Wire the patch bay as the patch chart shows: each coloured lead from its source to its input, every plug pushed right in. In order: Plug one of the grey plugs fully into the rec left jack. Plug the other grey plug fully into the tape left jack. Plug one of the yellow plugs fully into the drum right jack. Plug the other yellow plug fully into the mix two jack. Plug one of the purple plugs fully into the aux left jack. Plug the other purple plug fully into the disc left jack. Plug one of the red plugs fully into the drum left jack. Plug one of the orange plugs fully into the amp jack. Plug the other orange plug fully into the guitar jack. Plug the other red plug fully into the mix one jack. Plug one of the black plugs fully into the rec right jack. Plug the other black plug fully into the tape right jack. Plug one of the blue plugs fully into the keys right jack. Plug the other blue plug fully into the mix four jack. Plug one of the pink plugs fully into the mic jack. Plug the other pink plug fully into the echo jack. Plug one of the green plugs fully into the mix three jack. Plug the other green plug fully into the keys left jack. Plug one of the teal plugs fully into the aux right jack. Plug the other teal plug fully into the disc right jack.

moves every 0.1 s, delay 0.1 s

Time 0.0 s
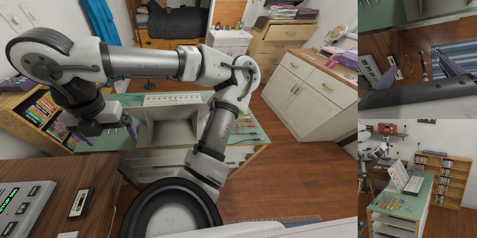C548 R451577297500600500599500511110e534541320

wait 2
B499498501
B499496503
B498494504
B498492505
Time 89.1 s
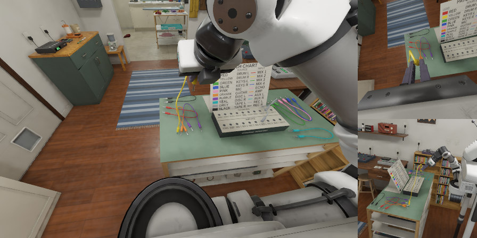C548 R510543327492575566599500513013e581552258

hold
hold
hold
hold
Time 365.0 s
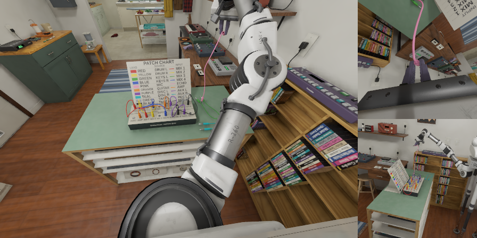C548 R553539421525582552410500544013e542536313

R502493482510514512500e531511483
R503486466514517516500
R502482453516518519500
R499481443517519522500
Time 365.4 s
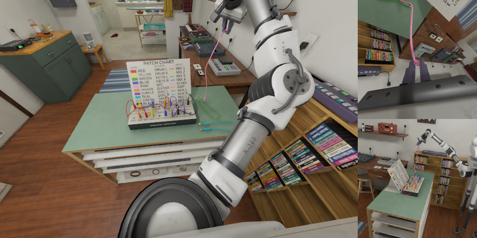C548 R554534408522576562425472560013e559541300

R494482439517519525500
R487485440516519528500e535520456
R481487441516519530500e529516456
R472490444514518531500e522515463
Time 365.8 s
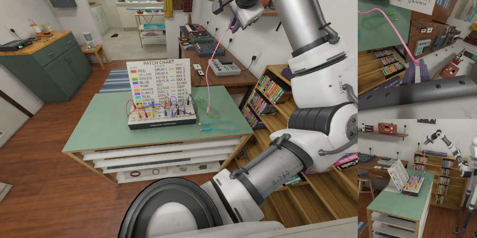C548 R549527383514564575462433564013e574549281

R465492447511517532500e515514474
R458495453507516533500e507509487
R452497458504516533500e501501496
R446498465502516533500e497494503
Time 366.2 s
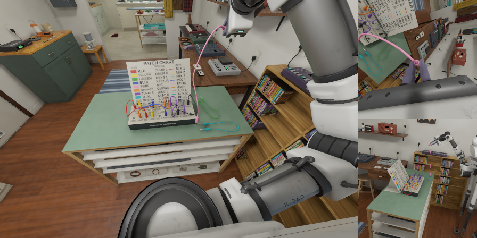C548 R535524365505558581506419558013e578553274

R442499471501516533500
R439500477501516533500
R437500482501516532500e486482519
R436499486501515531500e483477520
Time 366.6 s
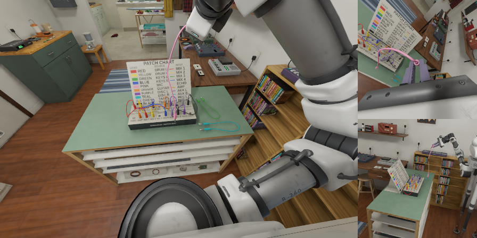C548 R507524353497556583560435546013e574547280

R436500489502514530500e478477525
R436500493502514529500e473479532
R436501497502513528500e468477532
R436501500502513527500e464472528
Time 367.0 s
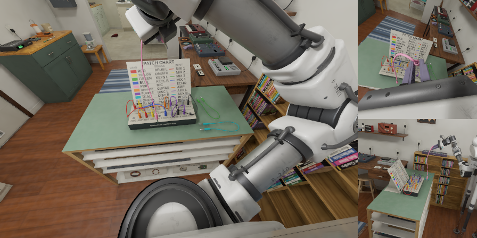C548 R483523350492552585587462531013e566540288

R436501502502512525500e458476533
R436501504502510522500e450484540
R436502508501509519500e443493545
R437504511501505512500e440496541
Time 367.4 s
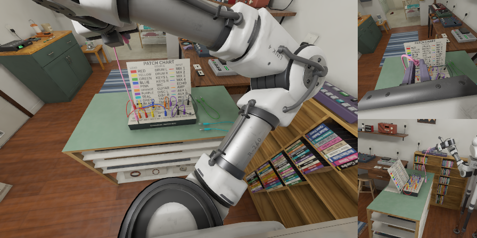C548 R456524352490546588599493515013e549530303

R438506513e440499536
R440508517501500501500e439507534
R441512520e441509528
R443517524498500500500e447508519
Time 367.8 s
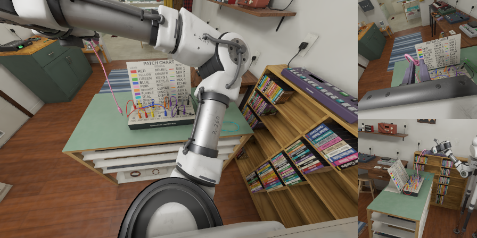C548 R430527358490545589599500511013e523530319

R447520526496499499500e448517519
R452527529493499499500e451524519
R456535532490499499500e458523515
R465541532489499499500e468522511
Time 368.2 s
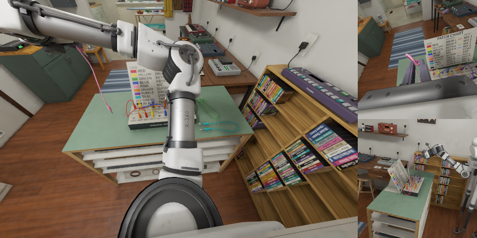C548 R408537370490552585599500511013e500536327

R475546530490499499500e477524510
R489551527490499499500e491526510
R504553523489500498500e505527510
R523552517489500498500e522523509
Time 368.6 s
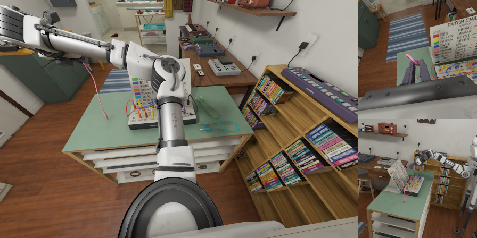C548 R399557381491565576599500512013e489545331

R536549512489500499500e536520507
R545545509489500499500e543522505
R549540509488500499500e544523502
R553534509490500499500e547521498
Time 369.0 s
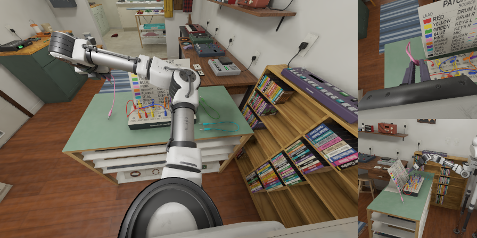C548 R417579387492577563599500512013e507558334

R556528510492500499500e549519494
R559521510e551518490
R561516511e551516486
R560514511e551516482
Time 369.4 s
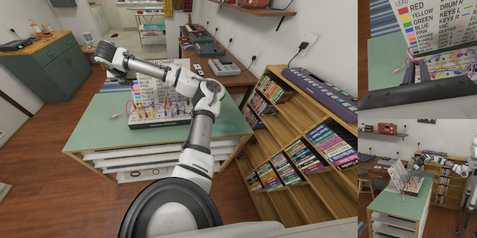C548 R438588390493581558599500512013e523564332

R558518510e546522481
R550529509e538530482
R540539508
R527545505
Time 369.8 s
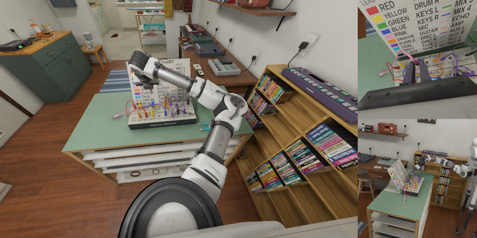C548 R463599395493582557599501512013e545576323

R516545503
R507540501
R502532500e503515496
R500521500
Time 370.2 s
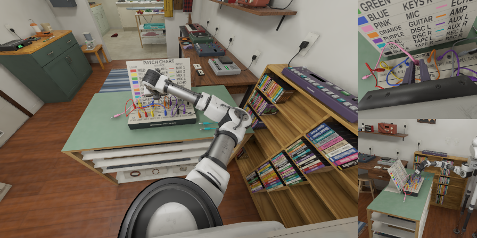C548 R467615395493581558599500512013e549585320

R500513500
R500507500
hold
hold
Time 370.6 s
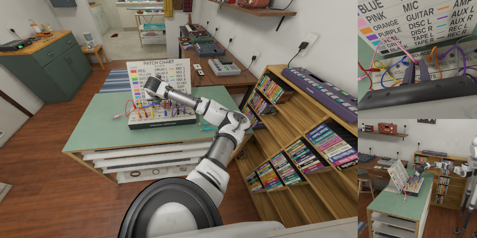C548 R467621395493581558599500512013e549588319

hold
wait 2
R499501501499500500500
R497502503
R497503503
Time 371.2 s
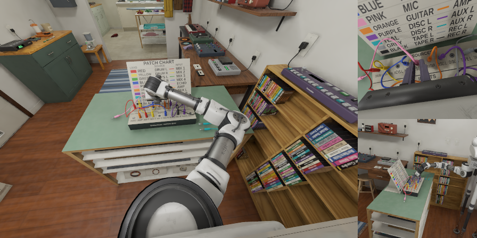C548 R467621395493582557599500512013e549588319

R498504502
R500504502
R500504503
R500503503
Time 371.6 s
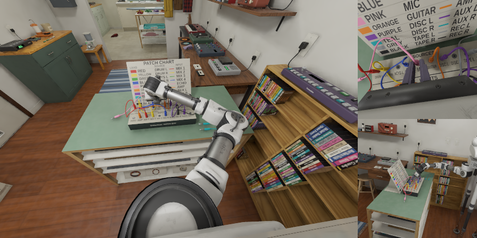C548 R466622396493582557599500512013e548589320

R500503503
R500503502
R500504500
R500505499
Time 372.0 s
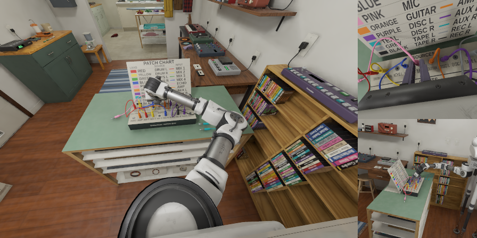C548 R466624398493582557599500512013e547590320

R500506499
R500507499
R500507499
R500506499
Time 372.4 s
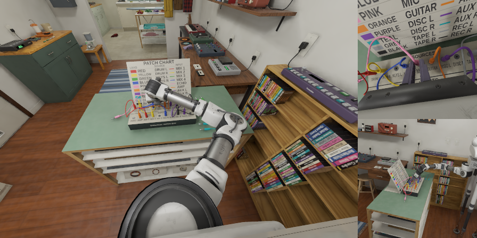C548 R466626398493582557599500512013e547592320

R500508499
R500509499e500500500
R500508499
R500508499
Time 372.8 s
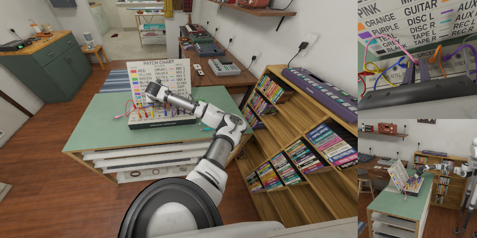C548 R466628398493581558599500512013e548592319

R500510499
R500512499
R500514499
R500515500
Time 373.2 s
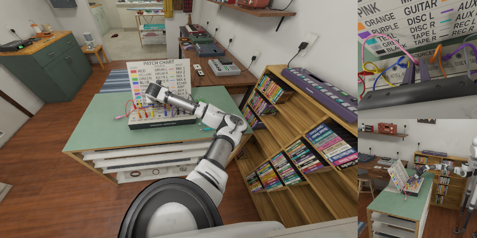C548 R466629398493581559599500512013e548593319

R500514499
R500509499
hold
hold
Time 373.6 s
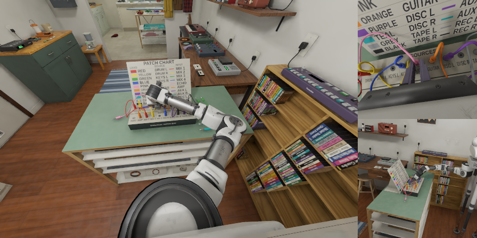C548 R466631398493581558599500512013e548594319

R500504499499500500500
R500501499500500500510
R500501499500500500508
hold
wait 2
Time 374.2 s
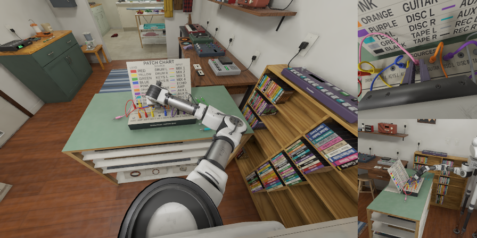C548 R467631397493581559599500512021e548594319

hold
R500499499
R501495497
R501489494
R502477487e506487498
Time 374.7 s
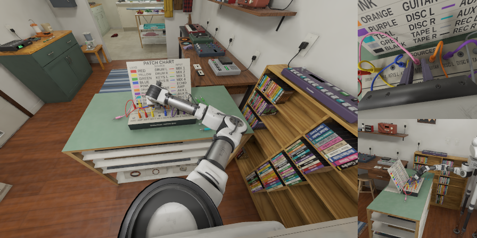C548 R467630397493581558599500512021e548594318

R503466479500500500509e508481497
R504454475499502499500e508476498
R504447474498504499500e501470502
R499442480495509499500e491463510
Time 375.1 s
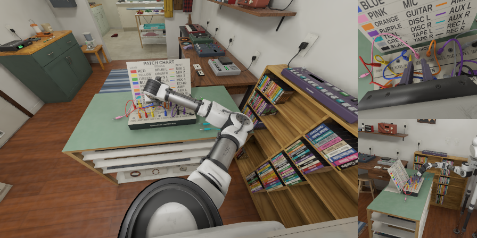C548 R468617389493581558599500511021e551587317

R492442486492514500500
R477449493490518500500e460446523
R462457498488520500500e448431521
R449470500487521501500e436438519
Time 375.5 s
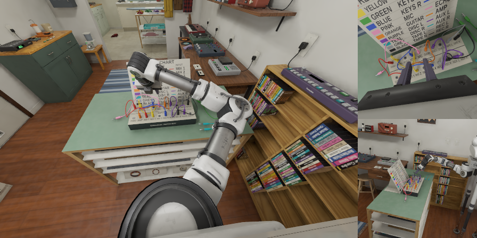C548 R464594383503587550600501493030e543569324

R440483502486520503500e428458517
R436498504486519505500e426483517
R437509504485519506500e428503515
R441523504485519508500e436517512
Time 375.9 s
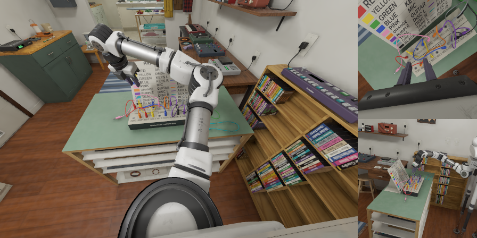C548 R440585384511595529593500464030e513551331

R446534505484518509500e445527508
R454545505484517512500e458533507
R462554504483518513500e472538504
R471559504483518515500e485544504
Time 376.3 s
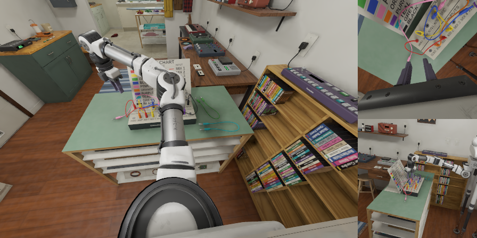C548 R415601385501600500578500438030e486564336

R477559504484517517500e496547504
R484557504486516518500e508548503
R489551503487515517500e512546501
R493539502491511513500
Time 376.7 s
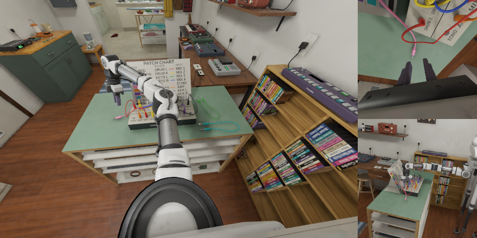C548 R407622387479596482563500422030e485578337

R496526502495507509500
R499512501498504505500
R500504500
hold
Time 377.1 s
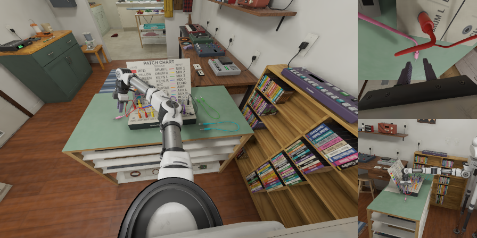C548 R405634387463590477552500415030e489589336

R500501500
hold
hold
R499504499500503501500
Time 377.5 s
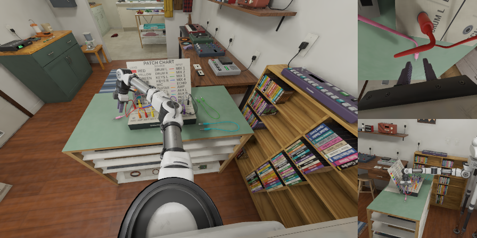C548 R405634387463590477552500415030e489589336

R496509498499507501500
R493515496498513503500
R491518494498515504500
R495513496499511503500
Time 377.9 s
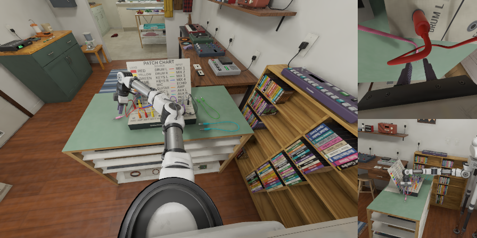C548 R403637386458589480544500410030e492593336

R498505499
hold
R500500500
hold
R499502500500501500500
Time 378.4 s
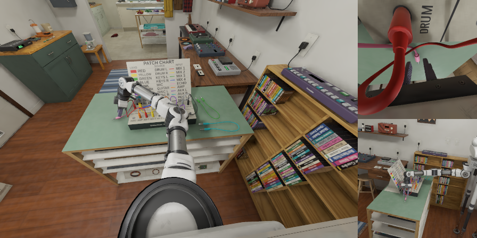C548 R402641385454587483535500406030e495597335

R498504499500502500500
R498506499499502500500
R498506499499502500500
R498505499500502501500
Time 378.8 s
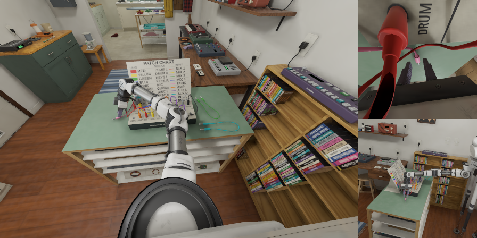C548 R401643385454587484532499405030e495598335

R498505499500502501500
R498505499500502501500
R498506499500502500500
R498506499500502500500
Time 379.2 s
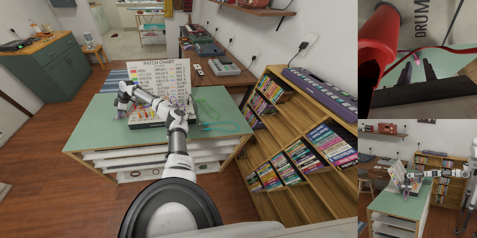C548 R400645385452587485530500404030e496600335

R498505499
R498505499
R498506500
R498506500
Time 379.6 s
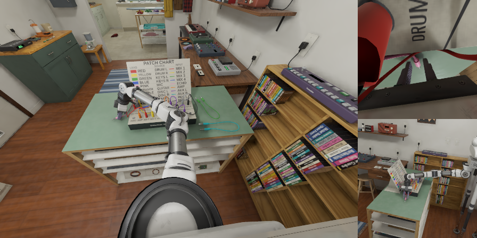C548 R399648384452587486528500404030e495601334

R499504500
hold
hold
R500500500
hold
hold
R500500500500500500470
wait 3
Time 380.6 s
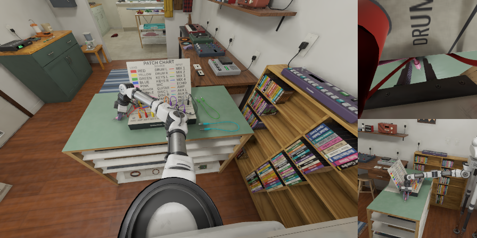C548 R399649384452587486528500404030e495602334

hold
hold
hold
hold
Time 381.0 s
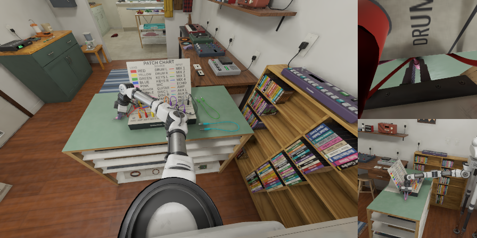C548 R399649384452587486528500404013e495602334

hold
hold
R500495500e502494501
R501487500500499499500
R504475499501496496500
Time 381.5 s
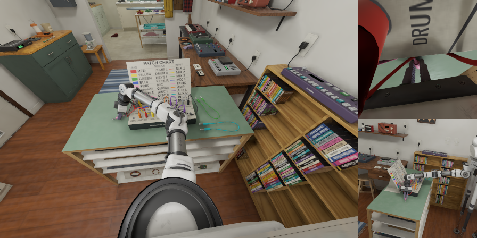C548 R399648384452587486528500404013e495601334

R506464498503492492500
R510452497506487487500
R514446496508482483500e483451505
R516444495510480481500e482448503
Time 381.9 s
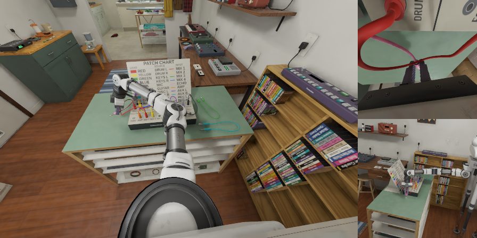C548 R401634384464592485539501408013e492591336

R517444495511479481500e483452499
R519446495512479482500e489454497
R520449494514479483500e497458496
R522450493516479485500e509455494
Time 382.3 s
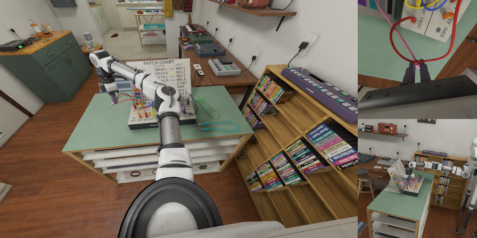C548 R408610381493600494564500424013e486570337

R525454492516479486500e517453492
R529462490517480487500e528459491
R533473488518480489500e539469491
R534490487519479490500
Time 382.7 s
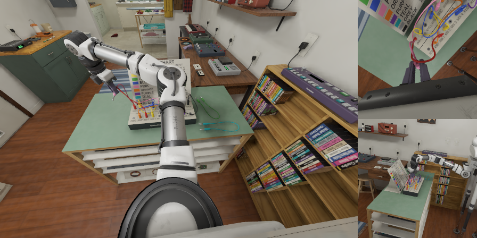C548 R419591378512597519585500447013e494552334

R530506487519479492500
R521522490520479493500e540506496
R512533493520479495500
R503538497520479497500
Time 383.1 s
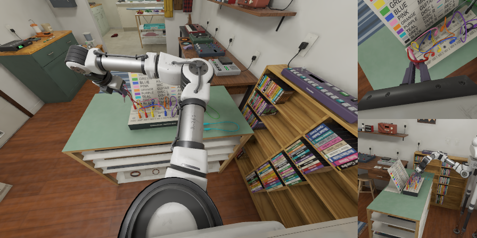C548 R431593373513586550597500475013e512548331

R498538499520480499500
R496536500517483500500e515514500
R496534500513486501500e511513500
R497531499508491501500
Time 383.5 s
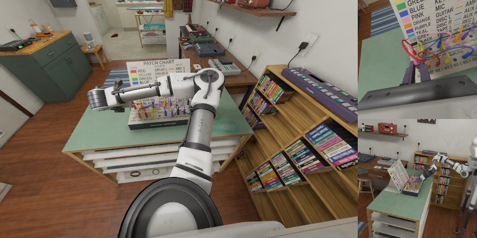C548 R431610372496566575600500506013e522556331

R499528499504496500500
R499521500
R500514500
R500506500500500501500
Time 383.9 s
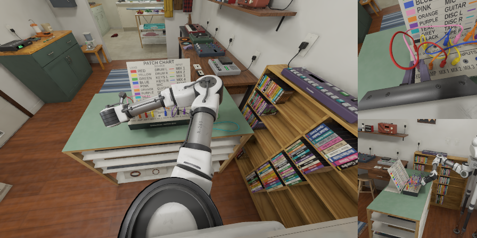C548 R430620372491562578599499512013e522561332

R501502500
hold
R500500500
hold
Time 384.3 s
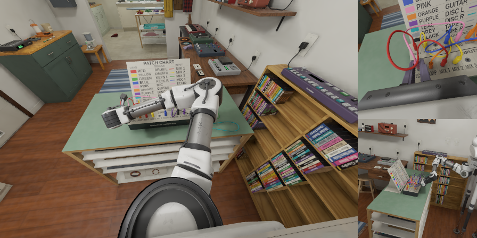C548 R430622372491562578599500512013e522562332

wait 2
R499501501
R498502501501500500500
R498504502
R499504502
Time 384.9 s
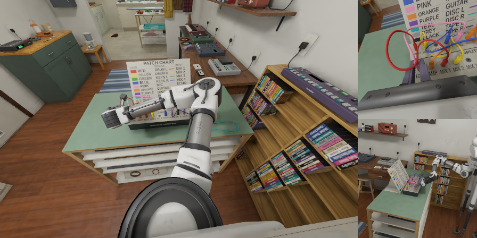C548 R430622372491561579599500512013e522562332

R499504502e498500501
R500504503e499498500
R500503504
R500503503
